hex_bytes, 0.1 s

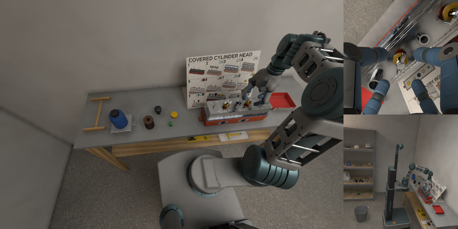R 408 517 428, 0 100 0, -12 0 99, 62, tips 0 -40 158, 40 0 157, 0 40 158, -41 0 158. Base. Head -10 58. Camera 697, 0 85 53, 100 0 0

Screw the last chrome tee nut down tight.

8007FF8088007FF954AD6800800800800800800800800800800800800800800800800800
